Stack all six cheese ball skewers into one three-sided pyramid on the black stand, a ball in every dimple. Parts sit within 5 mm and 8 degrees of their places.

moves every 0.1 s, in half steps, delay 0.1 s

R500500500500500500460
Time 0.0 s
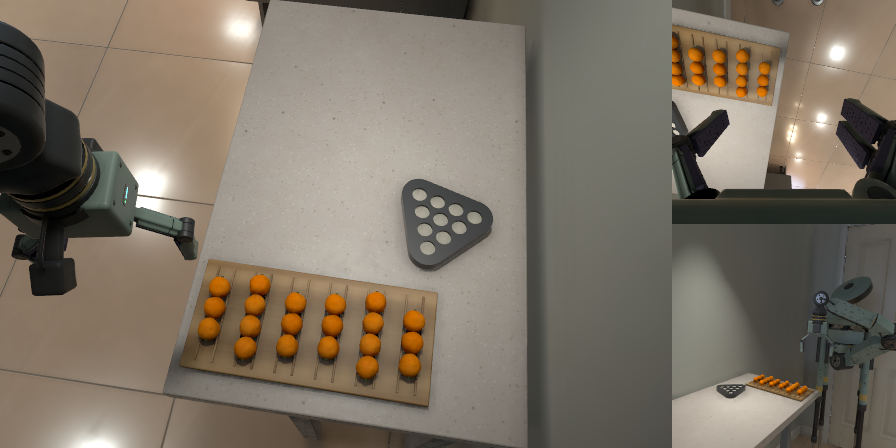C565 R447628304499600500400499497120e369603278

R510504497500502500460
R525508495500504500460
R554516490500506500460
R581526484500506500460
R603532480500508500460e572496553
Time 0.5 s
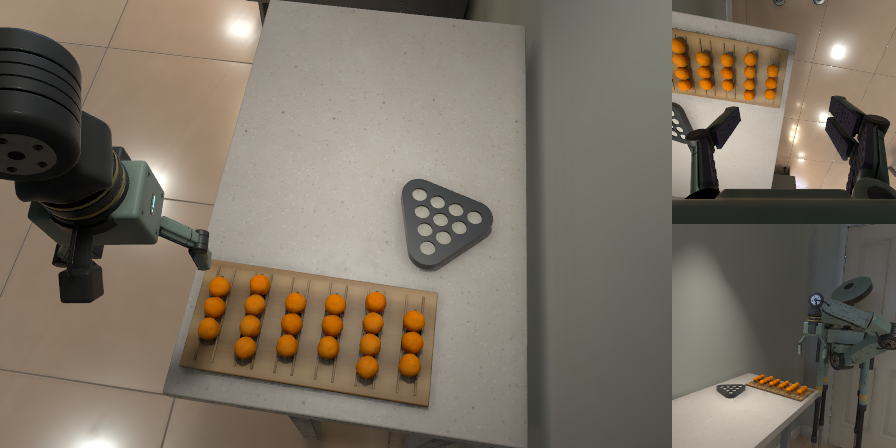C565 R454630303500600500400500500096e372603281

R607534479500506500460e583506562
R609534479500506498460e592522570
R607534479500506498466e593524562
R607534479500506498500
R607534479500506498500
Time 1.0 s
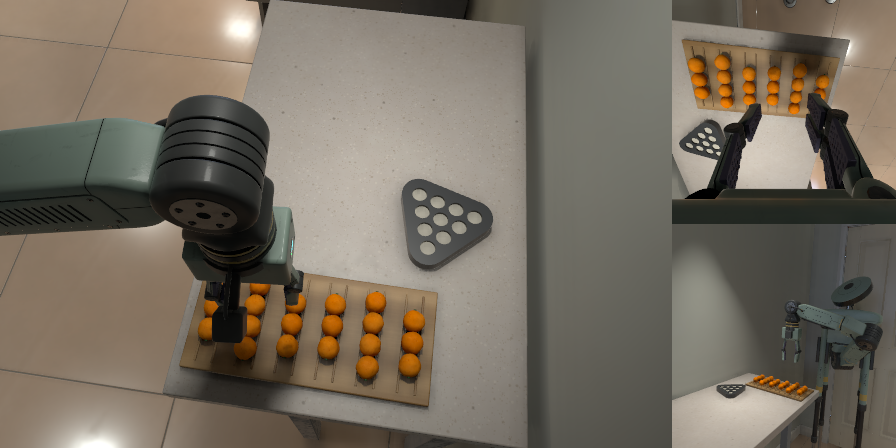C565 R485640297499600500400499507045e399604298

R607534479500506498500e604524539
R609536479500508498500e609530535
R609536479500508498500e606522523
R607534479500506498500e600510508
R595530481500504498500
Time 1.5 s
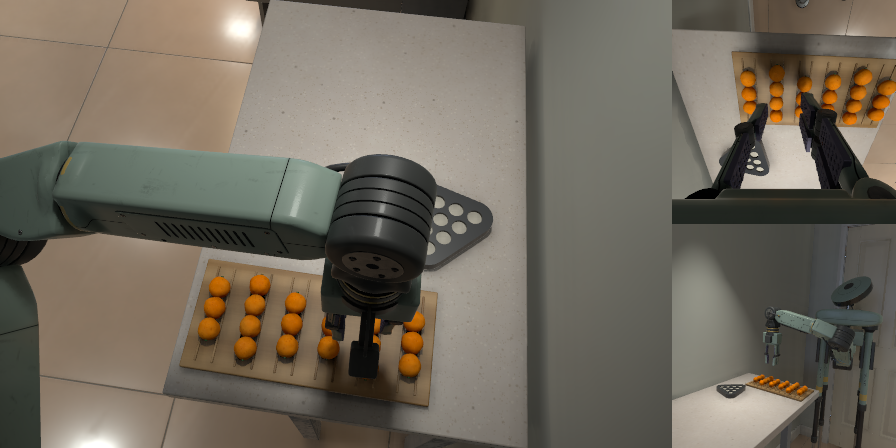C565 R513649291499600500401499513039e427608305

R572524489500504498500
R541512493
R518504498
hold
hold
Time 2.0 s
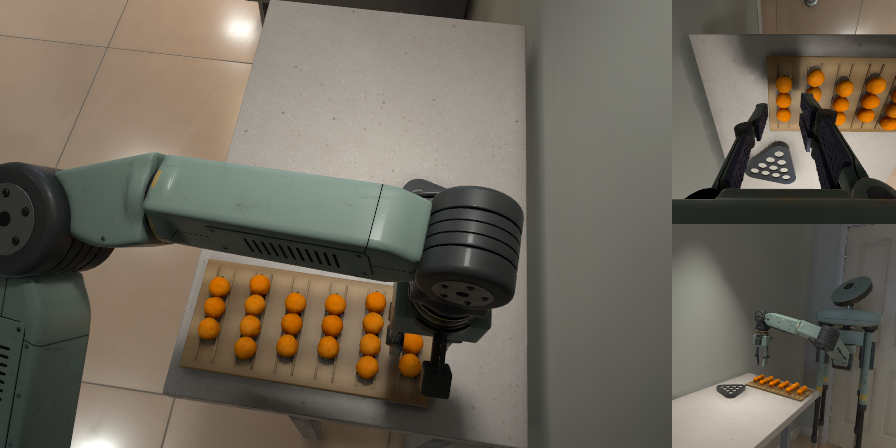C565 R523652290499600500401499514039e436610304

R498502500
R498512500
R500526500
R500548500
R500564498500502500500
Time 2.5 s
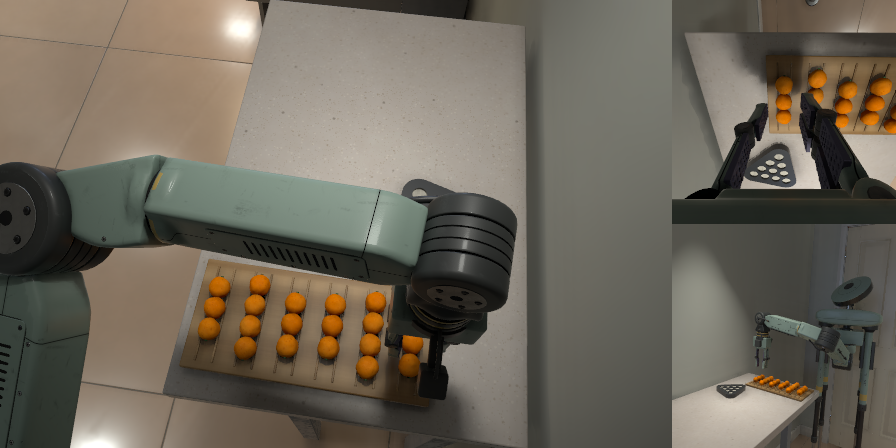C565 R523658290500600500401500515039e436612305

R500566498
R500554498
R500538500
R500522500
R500508500
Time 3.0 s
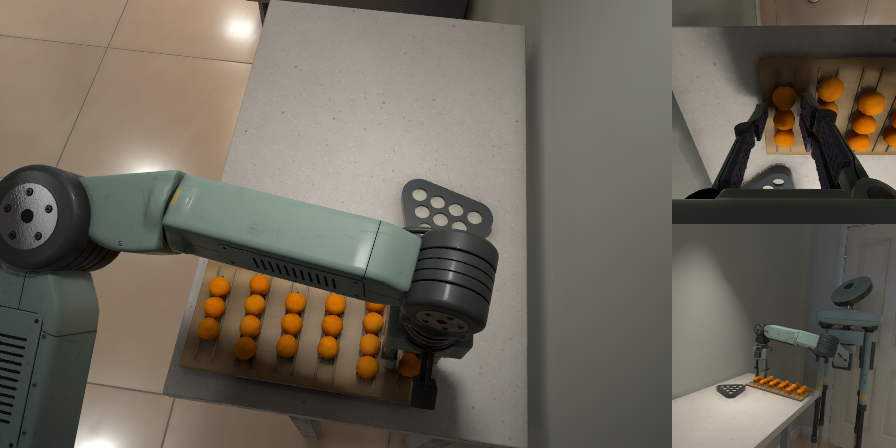C565 R524670289500600500401500515039e435617308

hold
hold
R500500500500500500482
hold
hold
hold
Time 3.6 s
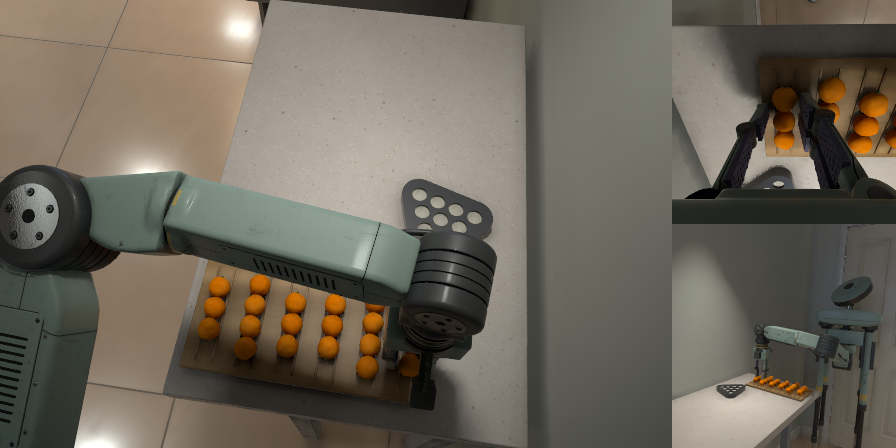C565 R523670289500600500401500515033e435618308

hold
hold
R500500500500500500493
hold
hold
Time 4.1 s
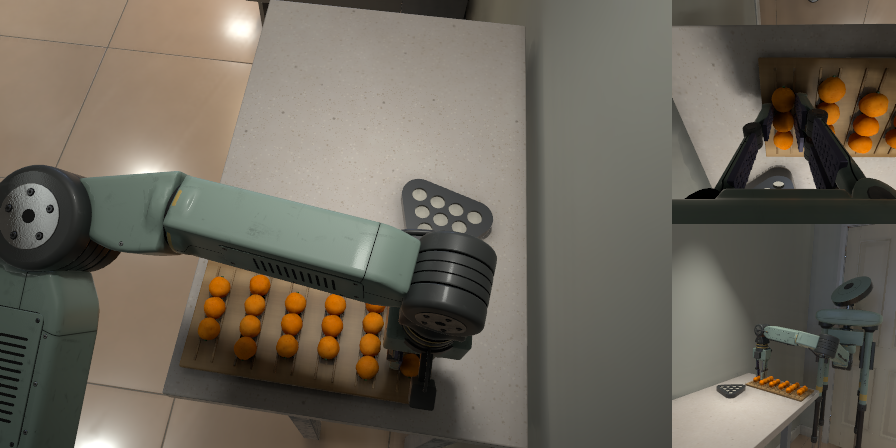C565 R523670289500600500401500515025e435618308

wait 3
R500486502500496500500
R502472504500490500500
R506466517500480500500
R513470530500470500500
R517480544500462500500
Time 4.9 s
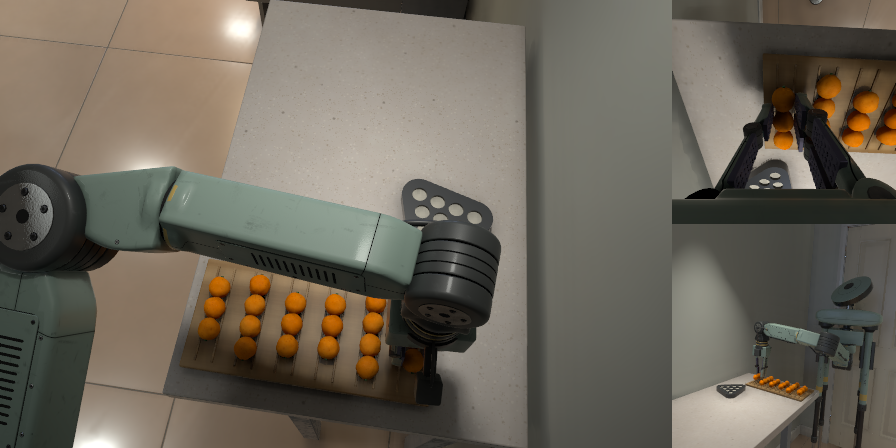C565 R524665292500600500400500505025e436614306

R520490551500460500500
R520494553500460498500
R520492555502460498500
R520492555502460500500
R520492555502458500500
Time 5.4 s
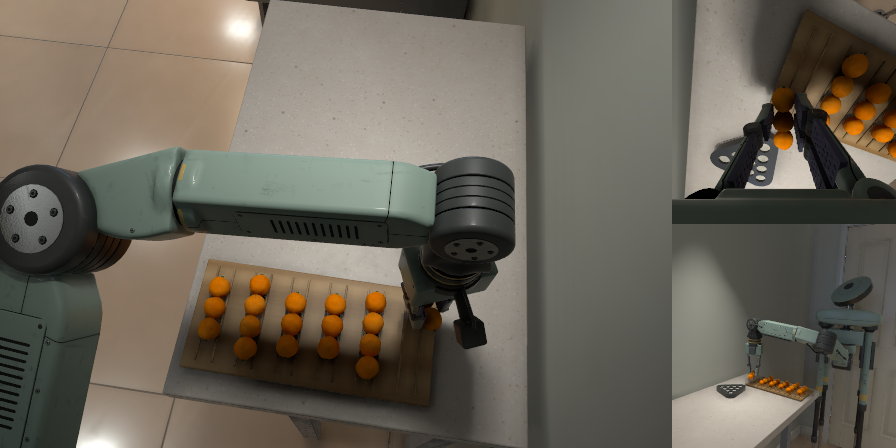C565 R529663303500600500404500474025e439613306

R520494553500458500500
R520494553500460498500
R520494553502460500500
R520494551502462500500
R515494540502470500500
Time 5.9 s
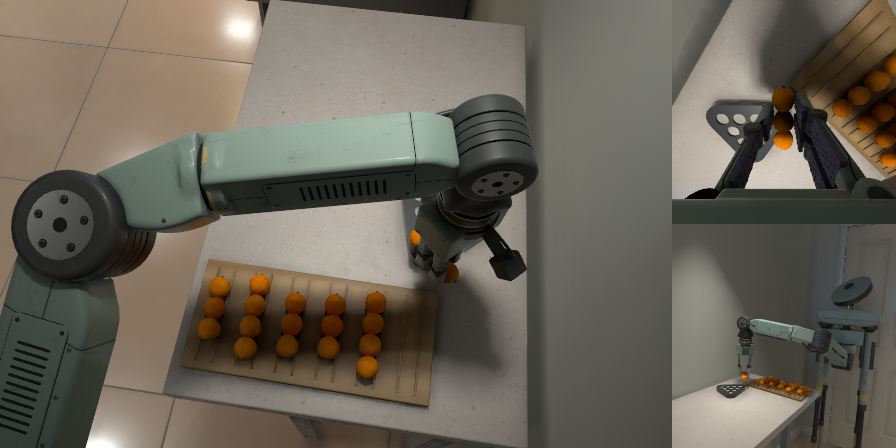C565 R534661317500600500420500440025e445613304

R511496529502478498500
R506498517500488498500
R501500506500496500500
R500500500
hold
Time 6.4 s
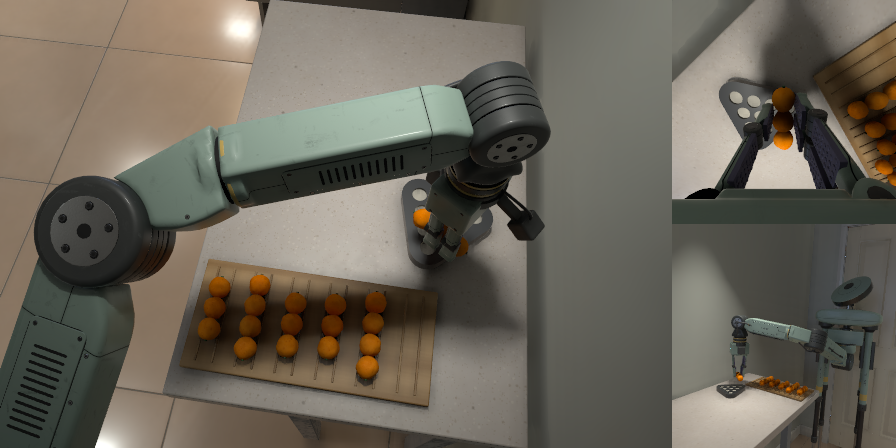C565 R536660324500600500431500427025e449613303

hold
hold
R503500508500494500500
R506498517500488500500
R511498529500478500500
R514498538500470500500
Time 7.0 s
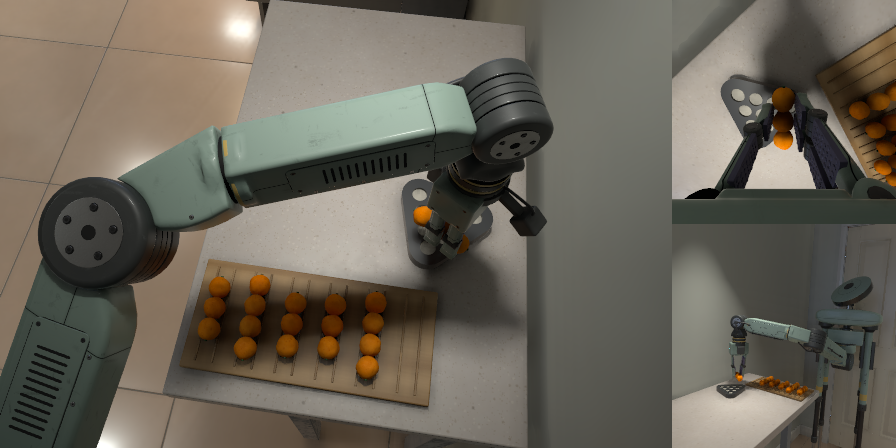C565 R537660326500600500434500425025e450613303

R515502544500468500500
R515510540502470500500
R511524529502478500500
R506536517502488498500
R501540506
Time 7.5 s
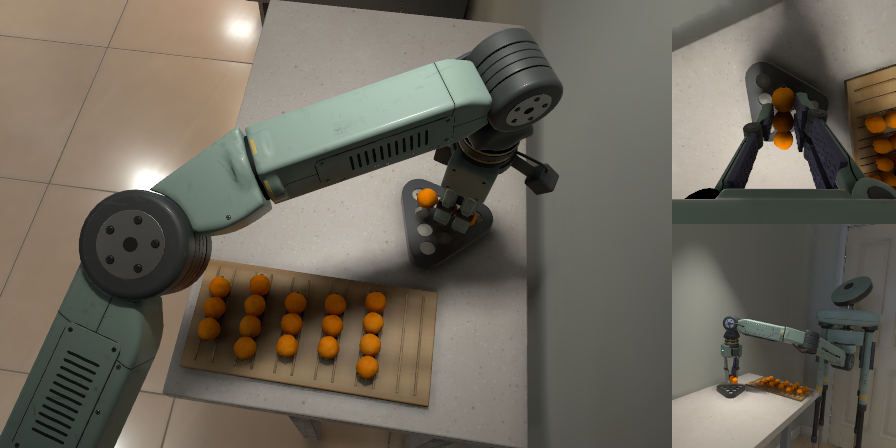C565 R540662335499600500455500411025e458616301

R500534502
R500524500
R500514500500500500510
hold
hold
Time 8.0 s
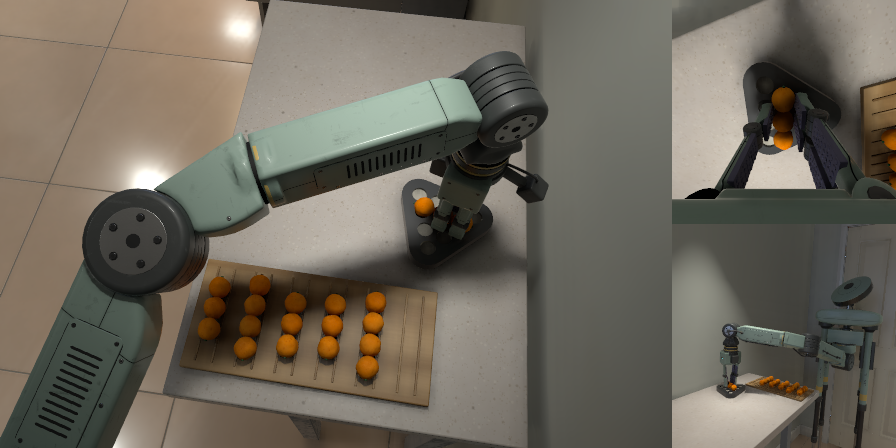C565 R540669336500600501456501410026e456619303

hold
hold
hold
R498486498500498500500
R495472493500494500540
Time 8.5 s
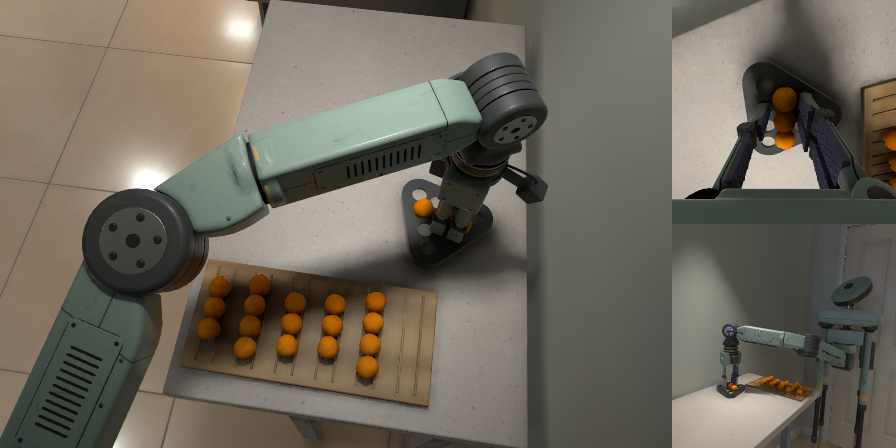C565 R540669336500600501456501410035e456619303

R479464471500490500540
R462464447500486500540
R446472427498484500540
R436480414498482502540e418484514
R433492407498482502540e421506519
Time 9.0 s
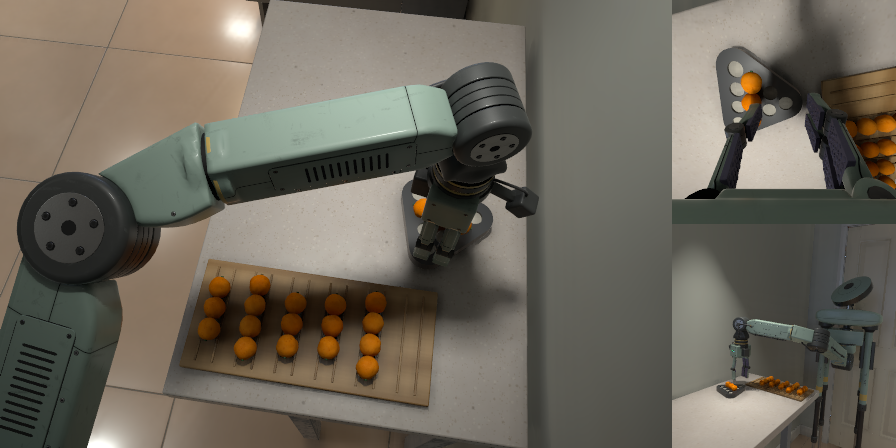C565 R530661322500600501468501405062e442612304

R431498405498482502540e424508515
R433508407498482502540e431500508
R434514410498482502540e440518513
R446514427498486502500e454524513
R462510449496490502500
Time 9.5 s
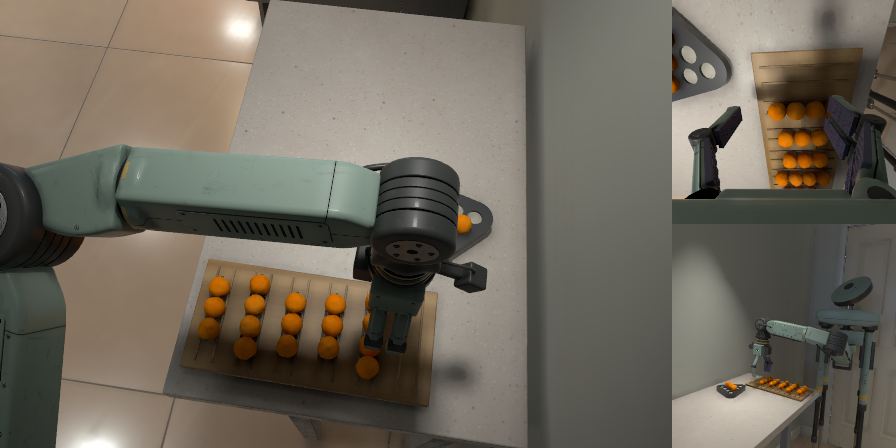C565 R515662301500600502482502402102e427613307

R481504472
R495500489498498500500
hold
hold
R500514500
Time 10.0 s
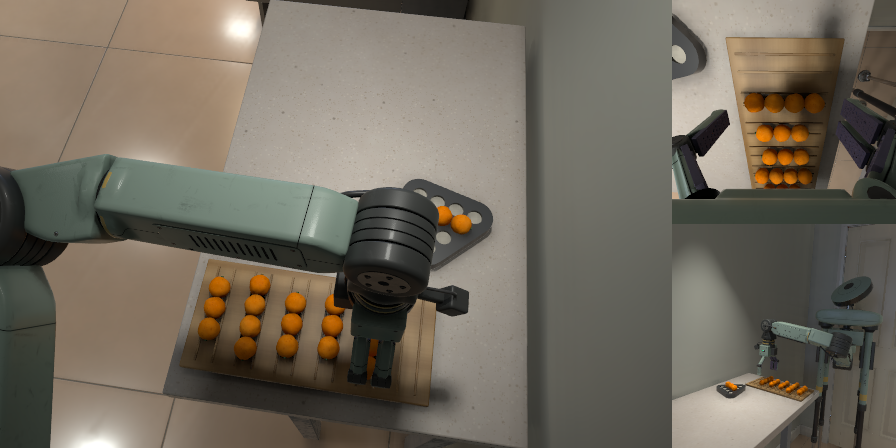C565 R511663296500600500485500401120e423615308

R500530500
R498546502
R498550502
R500540500
R500524500
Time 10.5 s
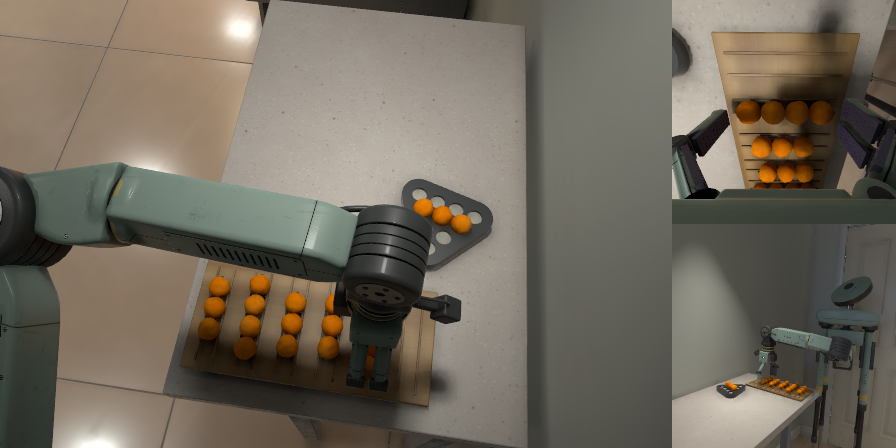C565 R511673296500600500485500401120e422619309

hold
hold
hold
R500500500500500500483
hold
hold
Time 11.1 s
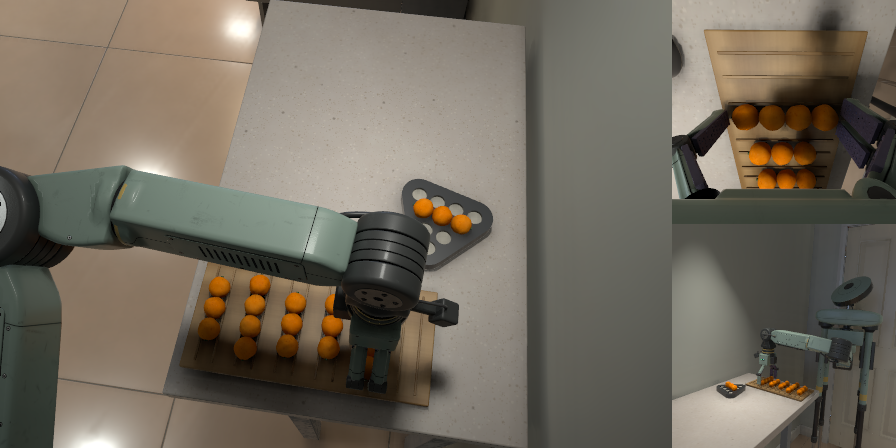C565 R511674296500600500485500401115e422620309

hold
hold
hold
hold
hold
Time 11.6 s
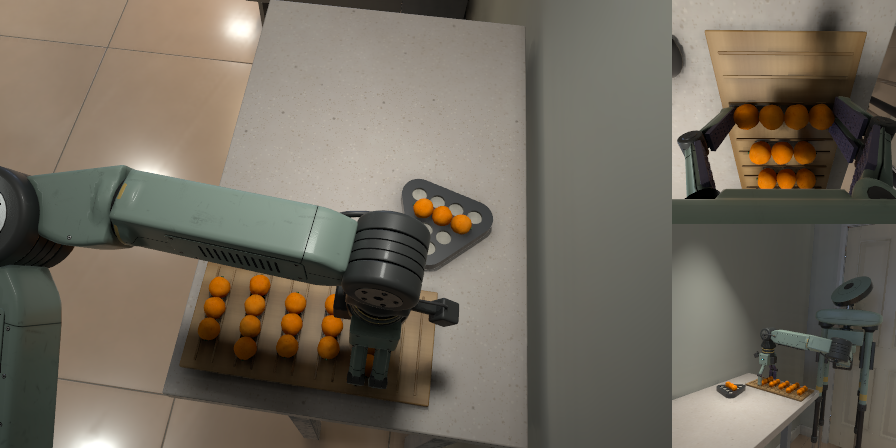C565 R511674296500600500485500401107e422620309

hold
R500504500500500502495
hold
R500504500500500500500
hold
hold
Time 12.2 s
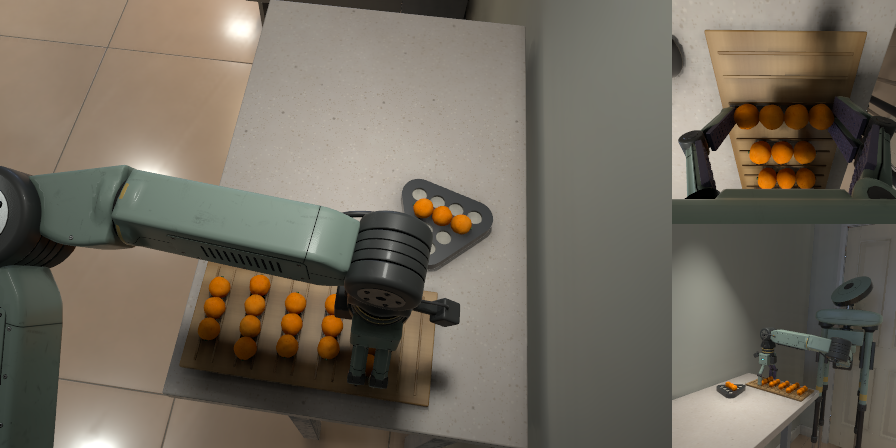C565 R511674296500600500485500401106e422620309

hold
R502488502500496500500
R503474504500490500500
R512466518500480500500
R518472532500470500500
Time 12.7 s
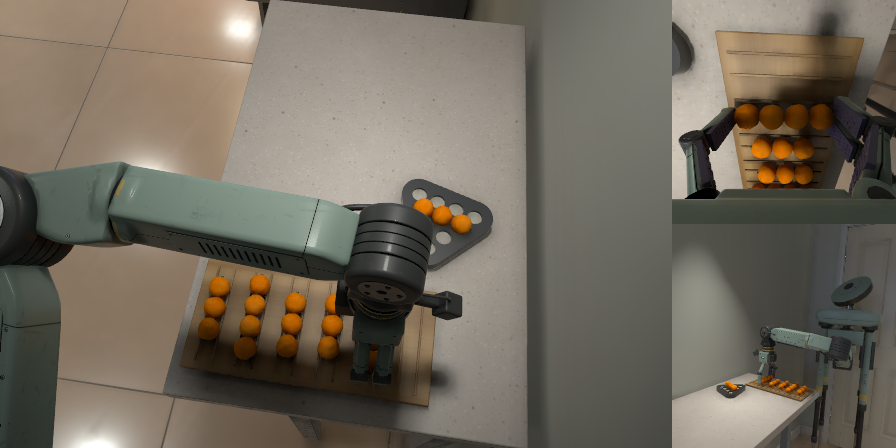C565 R512670297500600500492500400106e423617308

R527482546500464502500
R532490552500460500500
R534492552502460500500
R532494554502460500500
R534494554502460500500
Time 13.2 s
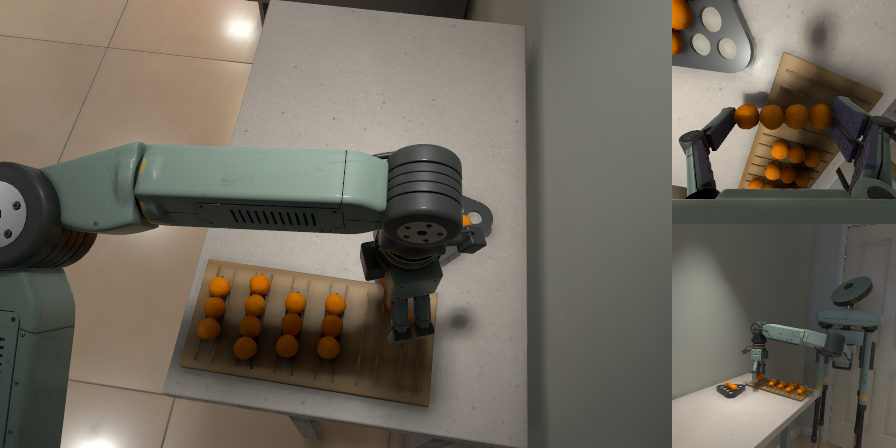C565 R519667309499600500523500403106e429615308

R534494554500460498500
R534494554502460498500
R532492554502460498500
R534492554502460500500
R534494554502460500500
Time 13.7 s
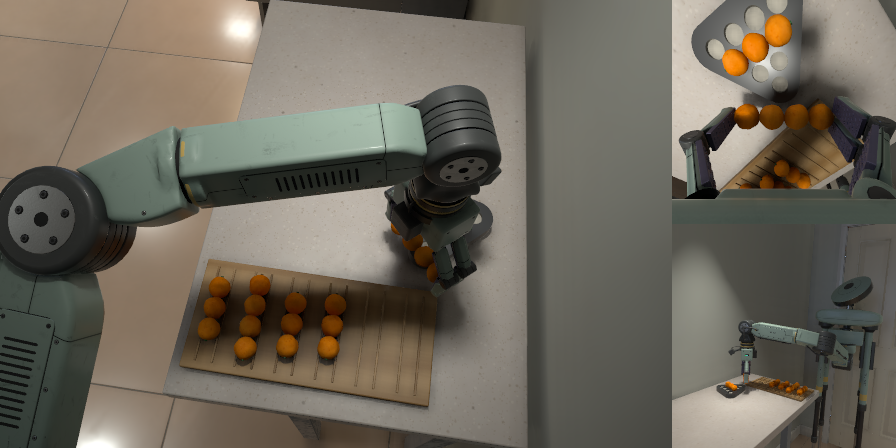C565 R528665323500600499557500418106e439615306

R534494554502460500500
R533494556500458498500
R534492554500460498500
R532494552502462500500
R527496544502468500500
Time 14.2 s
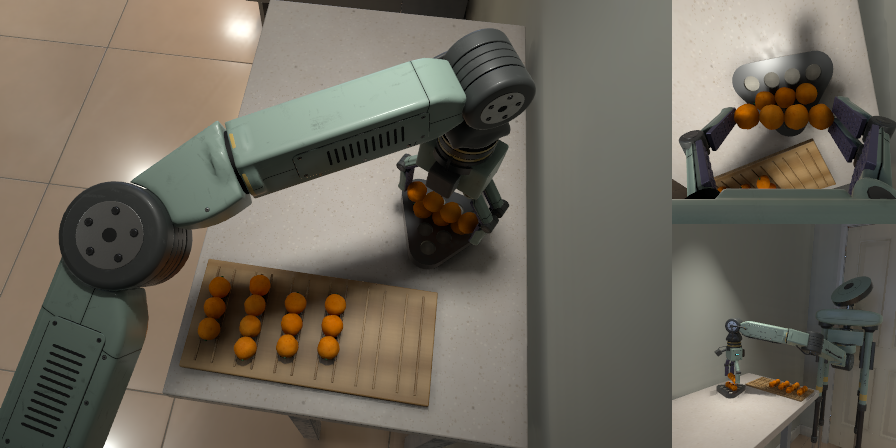C565 R536663337500600499582499443106e452617303

R520498531502478500500
R510498517502488500500
hold
hold
hold
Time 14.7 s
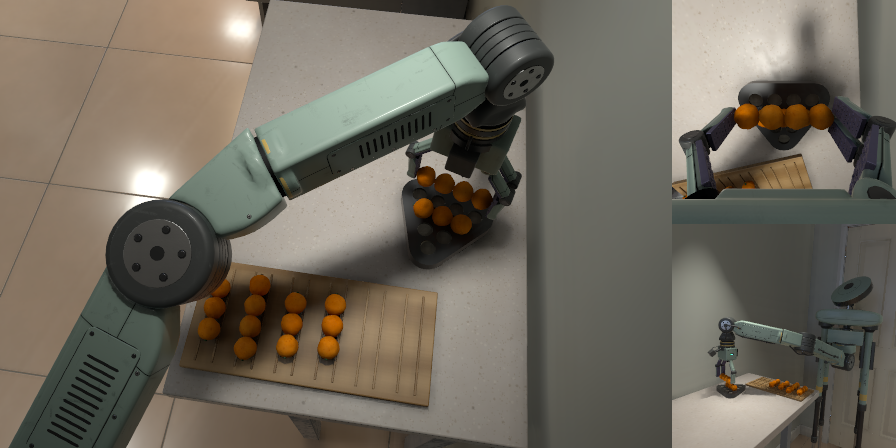C565 R540662343500600500590500456106e462619300

R500514500
R500530500
R498544500
R498546500
R500534500
